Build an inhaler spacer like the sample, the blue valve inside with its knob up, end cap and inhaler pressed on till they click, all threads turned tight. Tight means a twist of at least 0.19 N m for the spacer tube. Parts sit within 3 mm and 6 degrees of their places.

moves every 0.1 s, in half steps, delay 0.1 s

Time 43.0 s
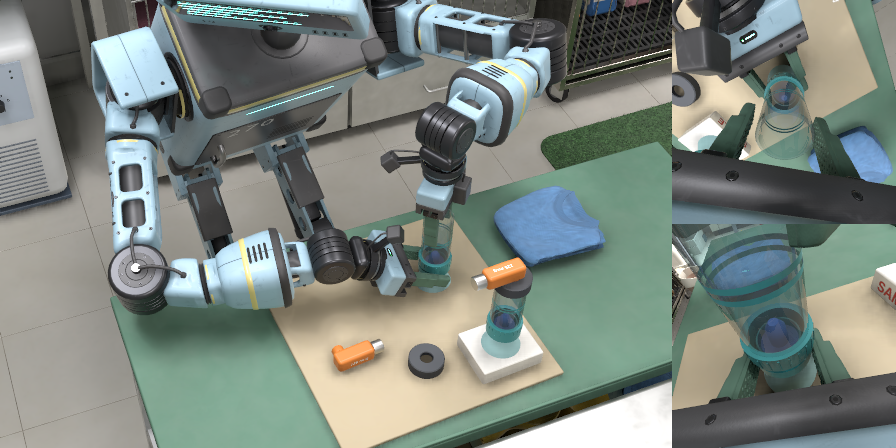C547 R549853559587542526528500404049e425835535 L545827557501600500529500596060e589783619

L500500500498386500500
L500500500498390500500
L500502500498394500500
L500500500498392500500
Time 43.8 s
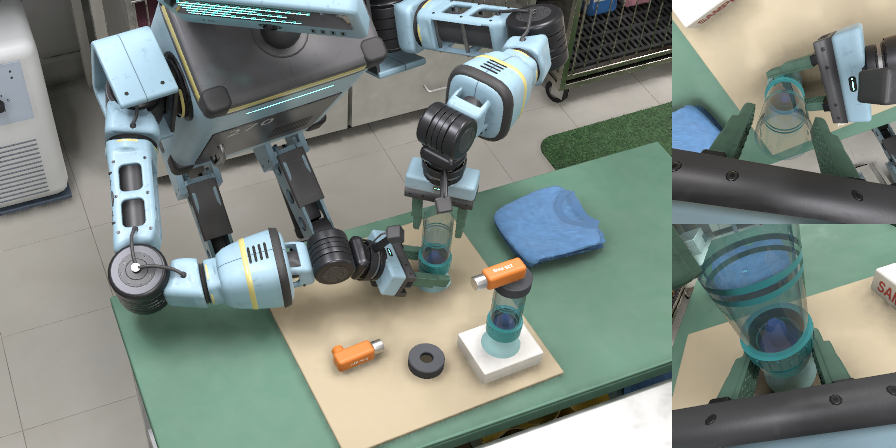C547 R549853559587542526528500404049e425835535 L545827557500600500400500508060e587776621

L500500500498386500500e493476507
L500498500498386500500
L500498500498386500500
L500500500498386500500
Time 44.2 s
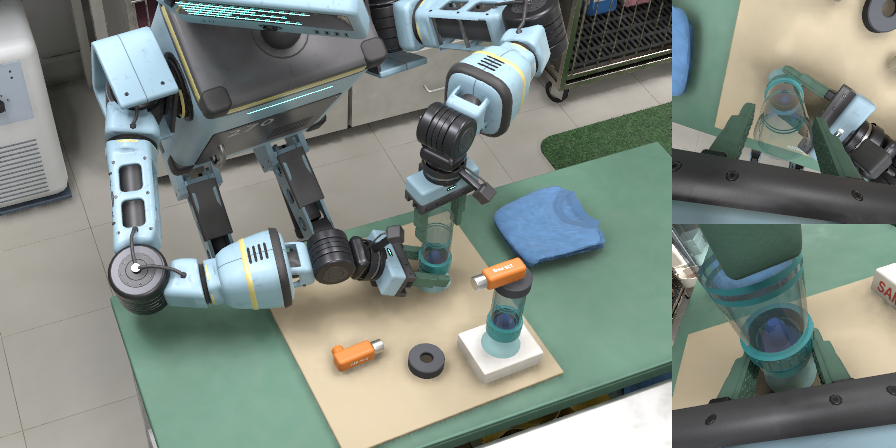C547 R549853559587542526528500404049e425835535 L545827557500600500421500438060e586773622

L500500502498386500500e489474506
L500500500498386500500
L500500500498386500500
L502500500500390500500
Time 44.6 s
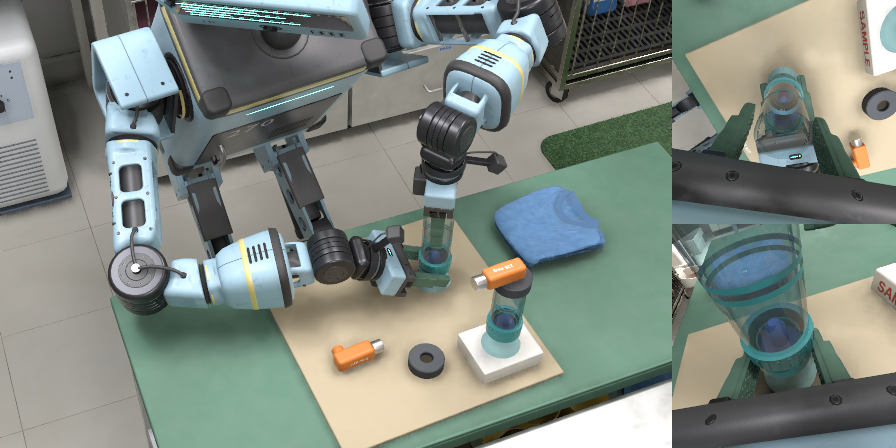C547 R549853559587542526528500404049e425835535 L545827557500600500495500400060e584768623

L500500500500400500500
L500498500498434498500
hold
L500500500500496500500
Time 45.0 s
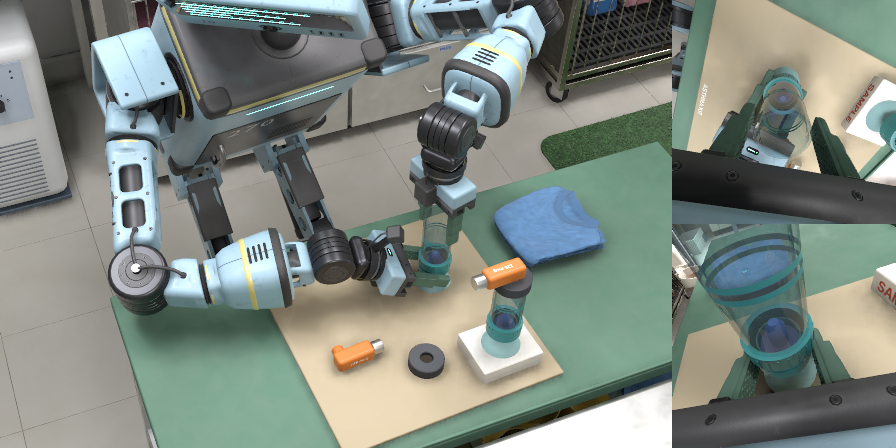C547 R549853559587542526528500404049e425835535 L545826557501600500561499421060e582764624

hold
R500500500500500500493
hold
hold
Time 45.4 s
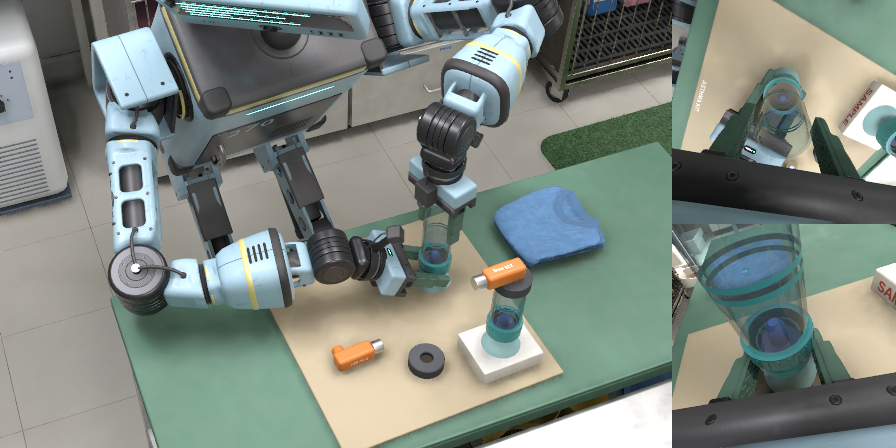C547 R549853559587542526528500404049e425835535 L545827557501600500561500421060e582764624

hold
L500500500500502500487
L500500500500534500500
L500500500502574500500
L500502500502600500500e520542489
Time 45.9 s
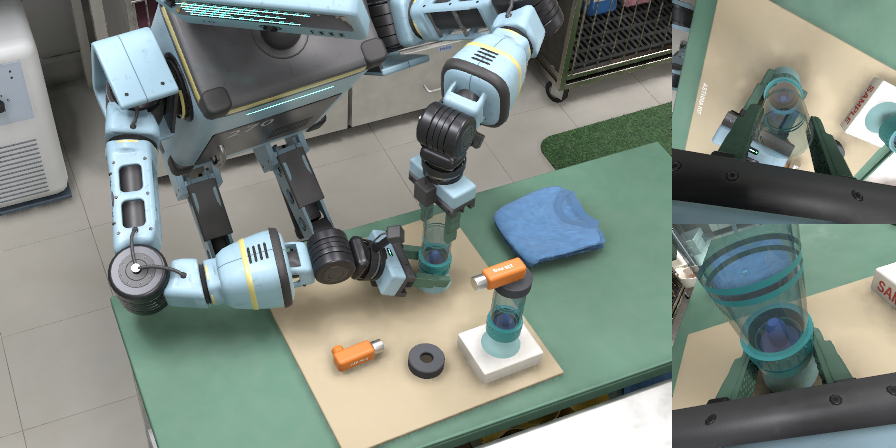C547 R549853559587542526528500404051e425835535 L545827557501600500553500415050e582765624

L500502500502610500500
L500502500502612500500
L500502500502614500500
L500502500504614501500
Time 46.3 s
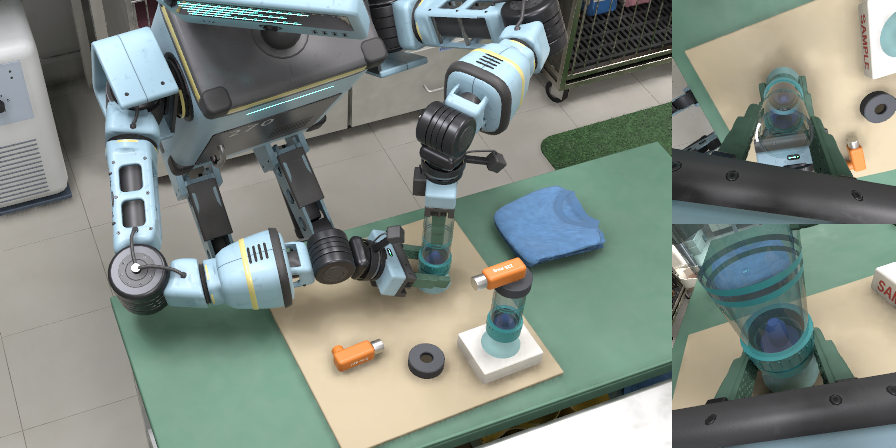C547 R549853559587542526528501404053e425835535 L545827557501600499477500403050e586772622

L500502500504614501500
L500502500504614501500
L500504500504614501500
L500504500504612499500e501510496
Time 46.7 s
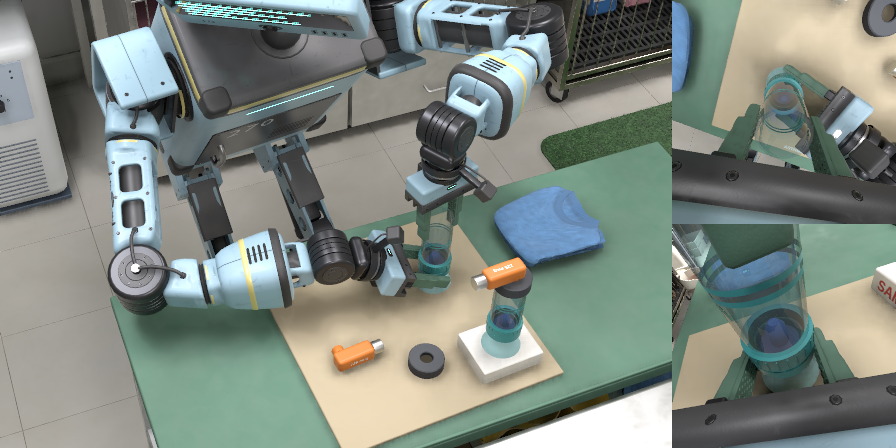C547 R549853559587541526528501404053e424835535 L545827557500600499412500453050e588778621

L502504500502608498500e498500498
L502504500502608498500
L502504500502610498500
L500504498502614498500
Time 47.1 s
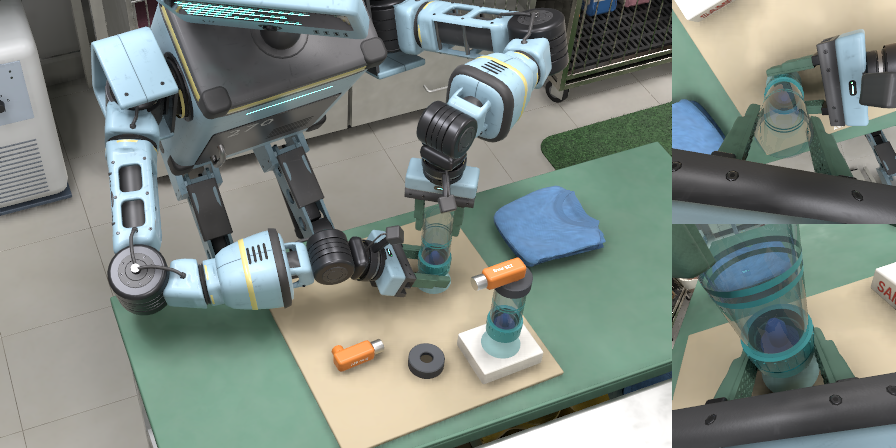C547 R549853559587542526528501404053e424835535 L545827557500600500409500542050e589781620

L500504498502614498500e499510494
L500504498502614498500
L500504498502614498500
L500504498502614500500
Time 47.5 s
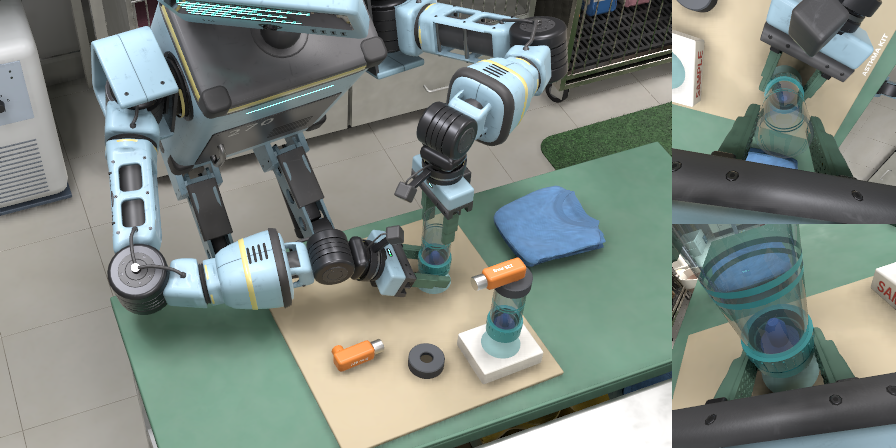C547 R549853559587541526528501404053e424835535 L545827557500600500462500592050e589783619

L500504500502616500500
L500504500502616500500e499512494
L500504500502614500500
L500506500502614500500
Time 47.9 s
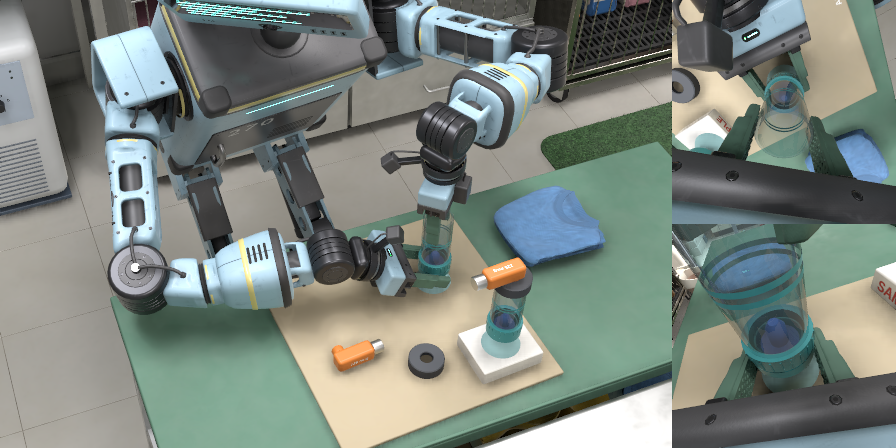C547 R549853559587542526528501404053e425835535 L545827557500600500554500584050e589787618

L500506500502614498500
L500506500502614498500e497508493
L500506500504616499500
L500506500504612499500
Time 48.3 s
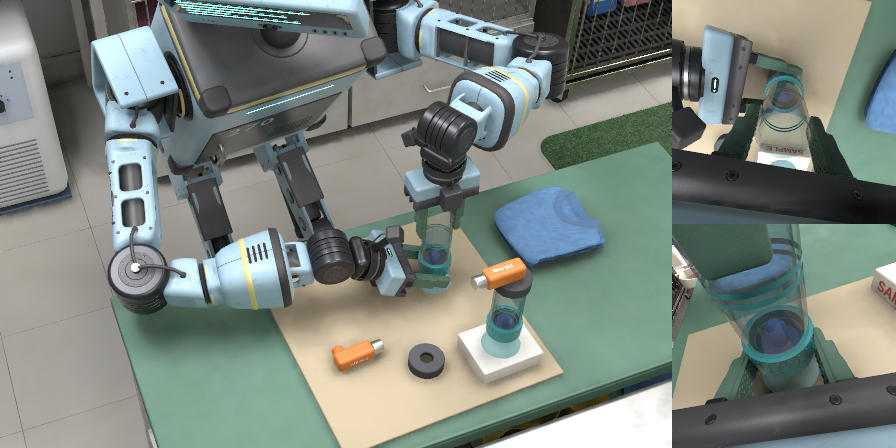C547 R549853559587542526528500404053e425835535 L545827557500600499597501525050e590789618

L500506500502602498510
L500506500502574498500
L500506500502534498500
hold
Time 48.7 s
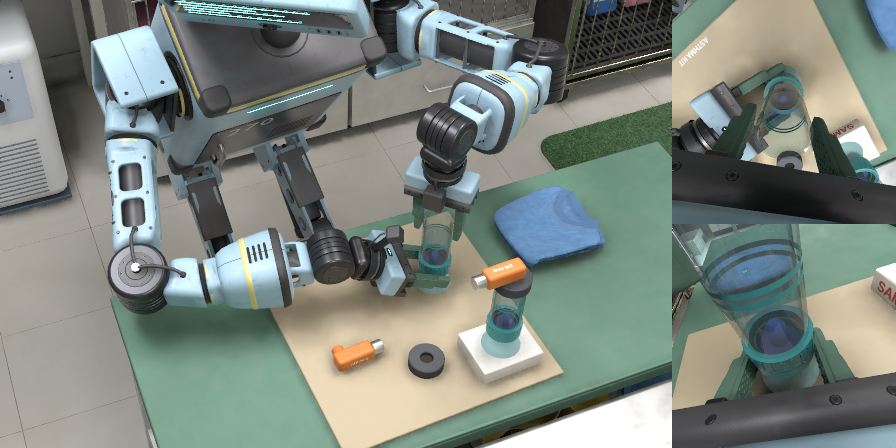C547 R549853559587542526528500404053e425835535 L545828557500600500589500455060e589792617

L500498500
L500498500498474500500
L500498500498434500500e502488502
L500498500498404500500
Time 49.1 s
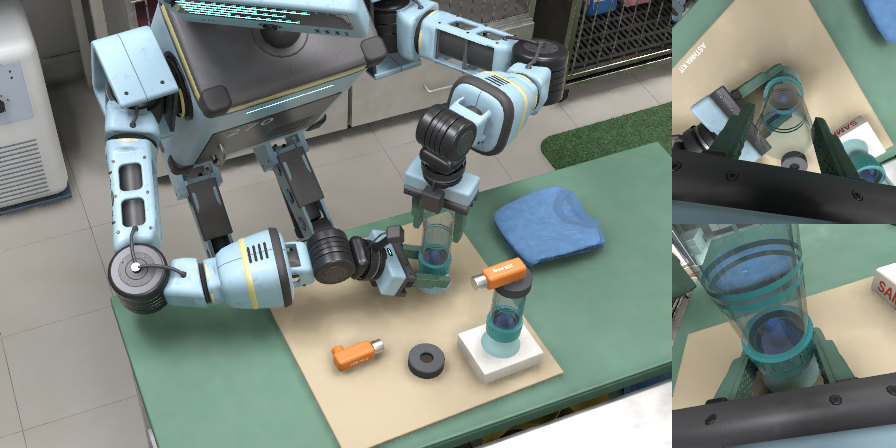C547 R549853559587542526528500404053e425834535 L545828557500600500594500465060e589791617

L500498500498390500500
L500500500498384500500e499486504
L500498500498384500500
L500498500498388500500
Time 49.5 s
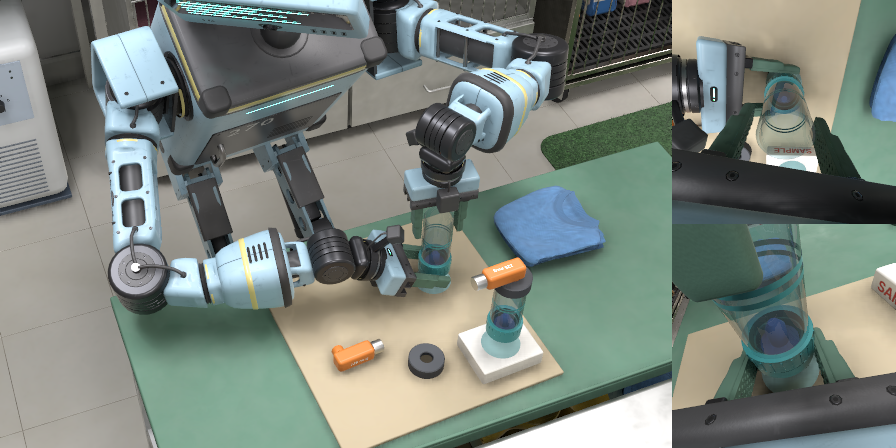C547 R549853559587542526528500404053e425835535 L545828557500600500594500534060e589789618

L500498500498396500500
L502498500500426500500e498486502
L500498500500466500485
L500500500500518500500
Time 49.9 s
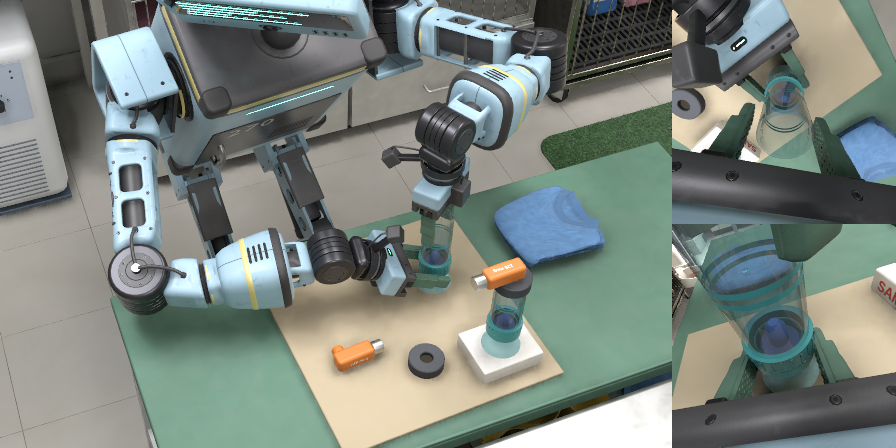C547 R549853559587542526528500404053e425835535 L545827557501600500548500588060e589787618

L500504500502566500500
L500504500502598500500
L498504500502612500500
L500506500504618501500
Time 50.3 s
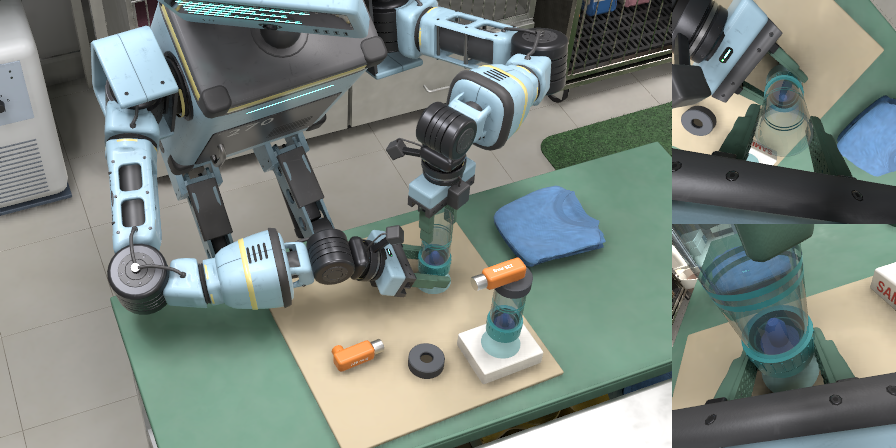C547 R549853559587542526528500404053e424835535 L545827557501600499577500564049e589788618

L498506502504618501500e499512496
L500508502504614501500
L500508502502610498500
L500506500502580498500
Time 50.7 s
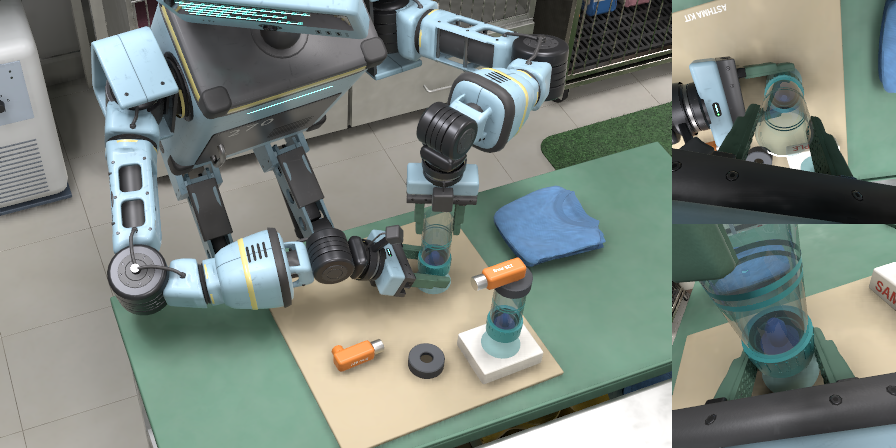C547 R549853559587542525527500404054e424835535 L545827557499600499597501476050e590791617

L500506500503538496500
hold
L502506502500506498500
hold
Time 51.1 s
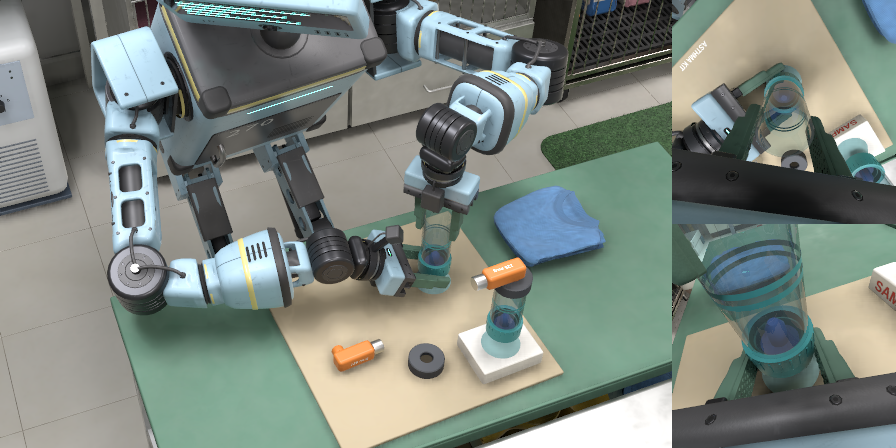C547 R549853559588542525527500404053e424835535 L545827557500600500589500454049e589792617

R500500502500496500525 L500506500500506498519
L500506500
hold
hold
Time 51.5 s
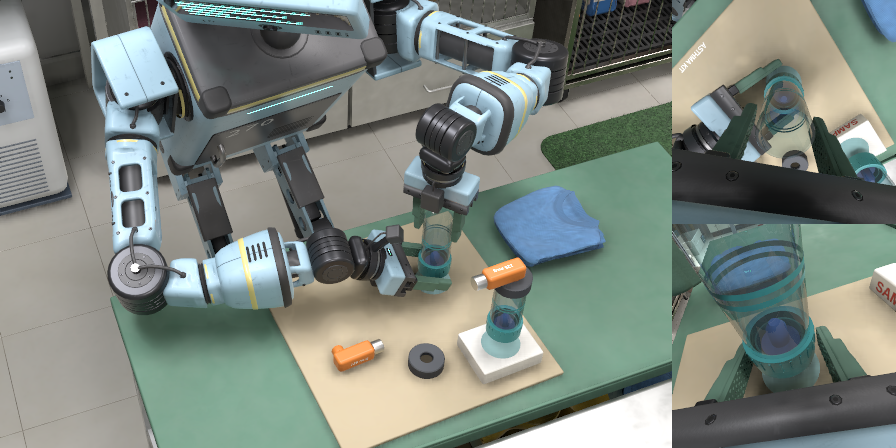C547 R549853559587542525528500404073e424835535 L545828557500600500588500453063e589792617

L500498500
hold
R500500500
R488492496 L500486500
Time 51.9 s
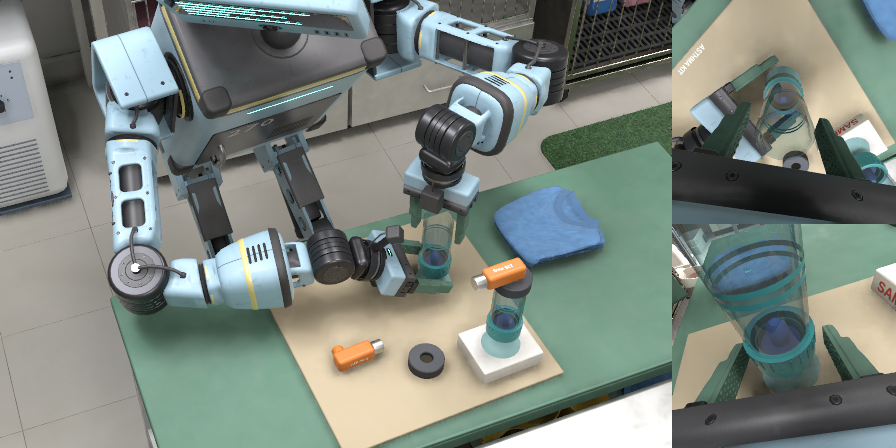C547 R549853559587542526529500404078e425835535 L545828557501600500588499452068e589792617

R469482491 L500462500
R448472482500502502500 L489450494496488499500e486464496
R432466469499506504503 L472454484488470496500
R428472444498518510500 L476468482478448497500
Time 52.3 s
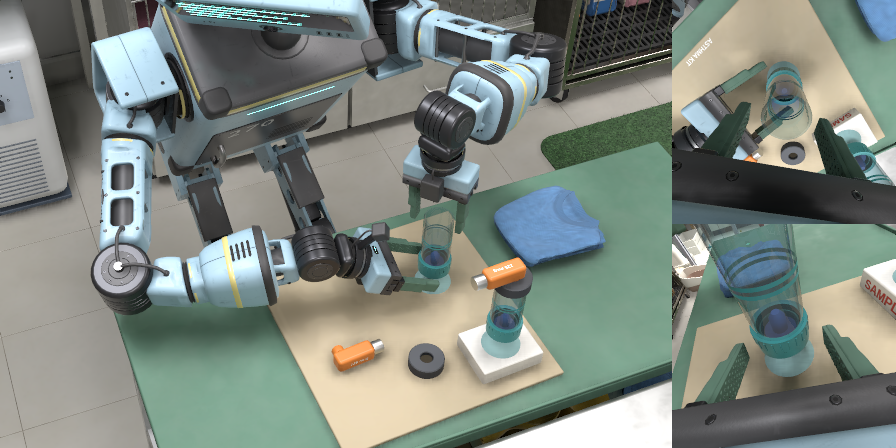C547 R541849556587543525527500404078e418833534 L543820556501600498591498458068e588788616

R430486413497536520500 L500482490468428497500
R452498390498548528500 L537484508459414502500
R481500374499554530500e507460491 L571476525454408509500
R512500380502552529500e548460489 L592470536451408517500
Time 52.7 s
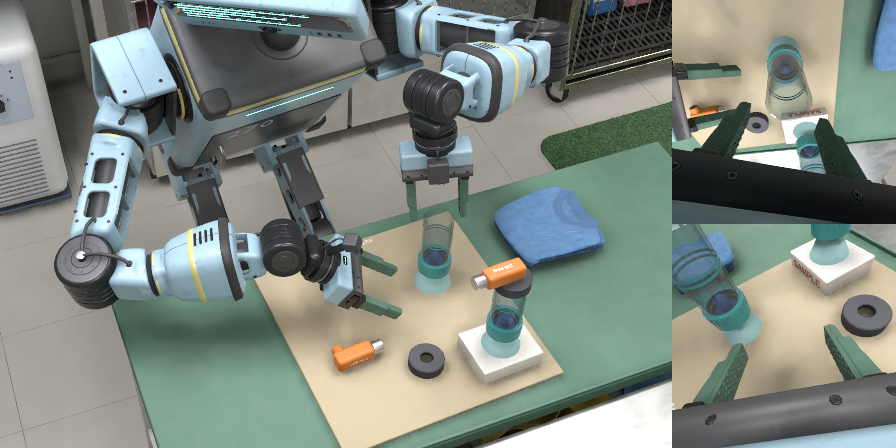C547 R528846536583556500500501400081e406826532 L546815555509597475599494513068e590784621

R538500399504548527500e578468492 L597468539448408522500
R544504426505538521500e586472495 L595468539445410530500
R538502451502526514500e567480500 L593464538444414536500
R522500473501514508500 L591466540443422540500
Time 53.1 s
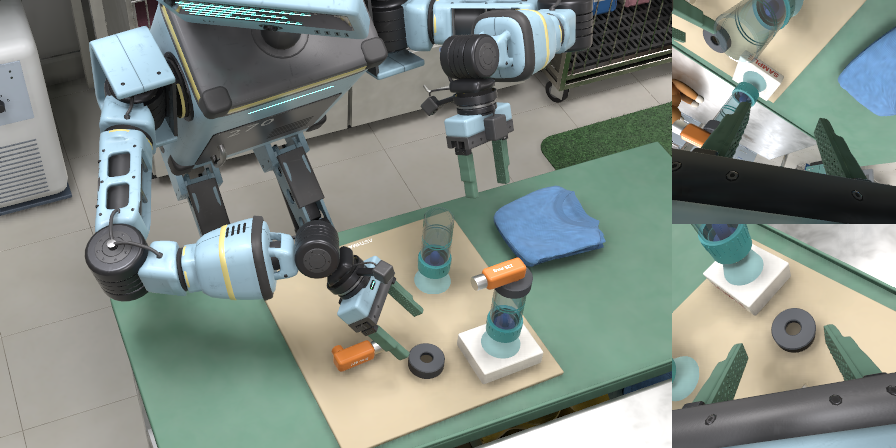C547 R535847516568570478469501405081e419819531 L567808564518584448567528569068e604786644

L585466537445430542500
R502502498500502500500 L570474531454444539500
L549480522465462529500
L529488510479480517500
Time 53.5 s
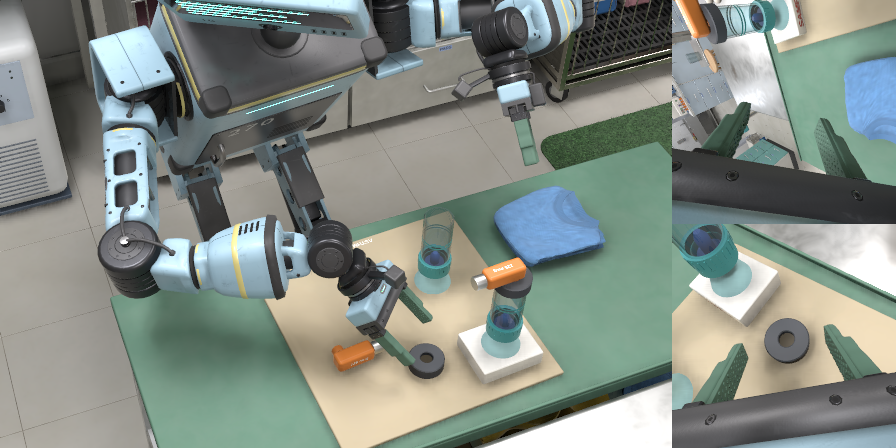C547 R537847514565572475464500407081e425818531 L584802571525567430517568571068e610793667

L512496504493492507500
hold
hold
R502502500
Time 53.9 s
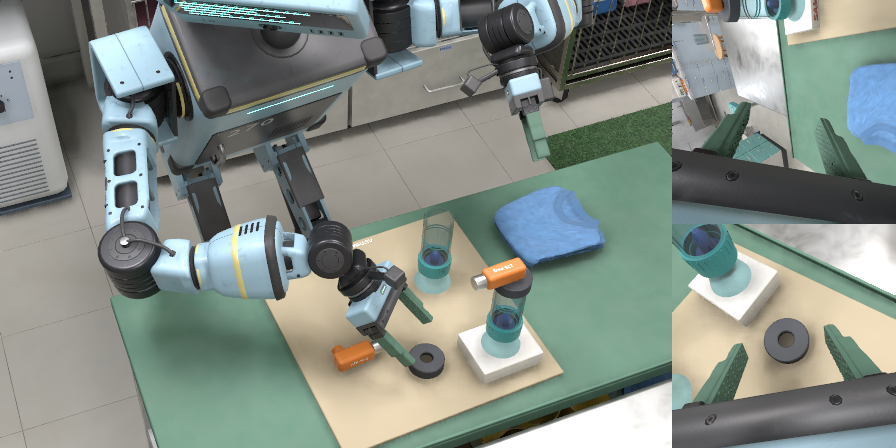C547 R537847514565572475464500407081e425818531 L587801572526564428509573568068e610795672

R508516499
R515530496500500502500
R517538494
R517536493
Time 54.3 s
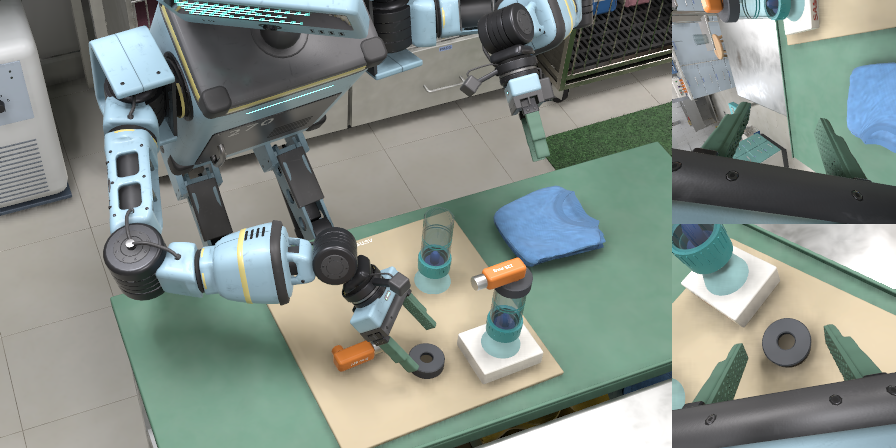C547 R539851514565572475464500407081e426819531 L586801572526564428509573568068e610795672

R515534494
R513526496
hold
R500504498
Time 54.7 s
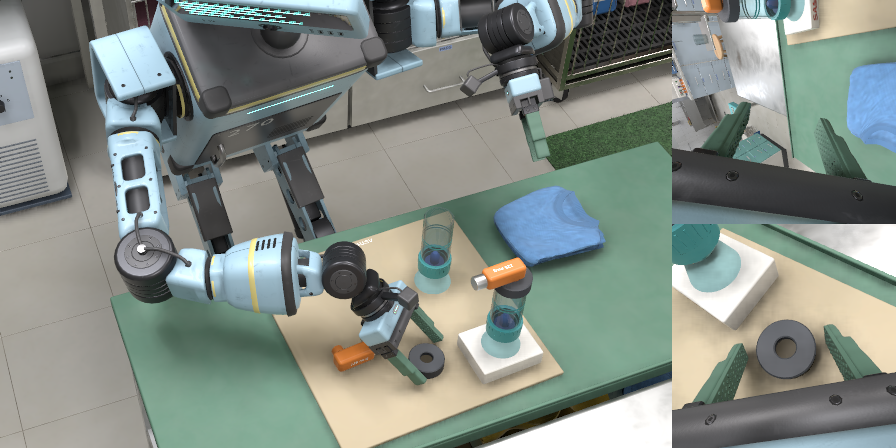C547 R542858512565572475464500407081e430823533 L587801572526564428509573568068e610795672

R500500500
R500500500500500500467
hold
hold
hold
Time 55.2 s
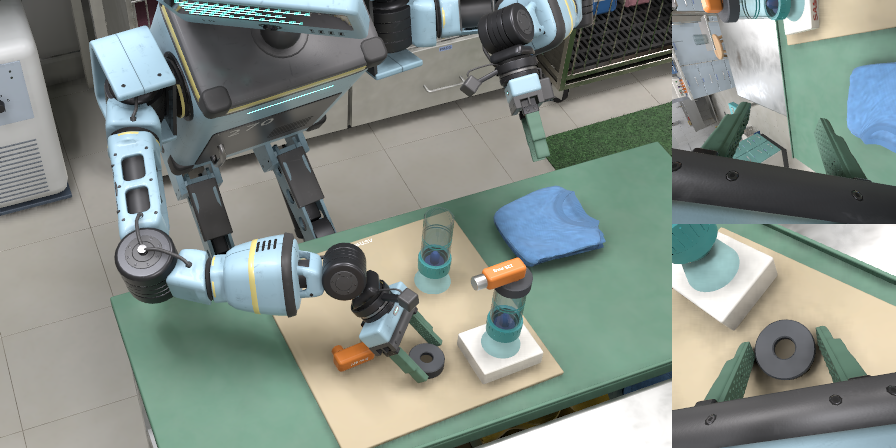C547 R542858512565572475464500407059e430823533 L586801572526564428509573568068e610795672

hold
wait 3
R497478504
R490454511
R469438534
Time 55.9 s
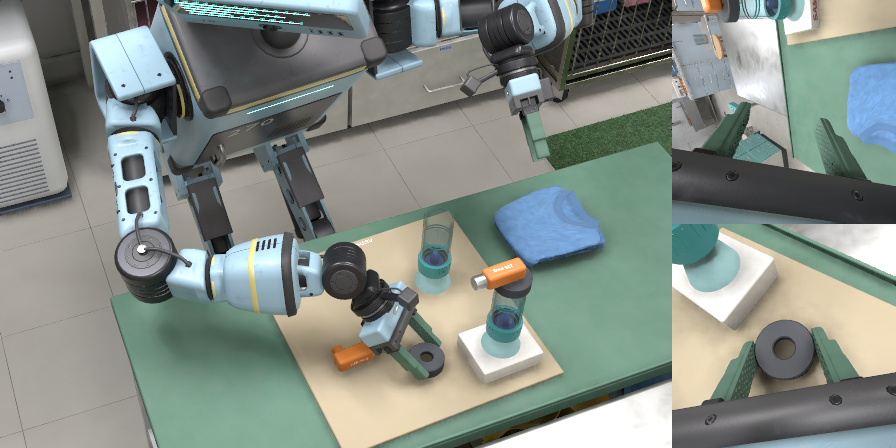C547 R542856513565572475464500407058e430822532 L587801572526564428509573568068e610795672

R446436561e449468488
R438434578e447466490
R442430586e461462492
R458428593
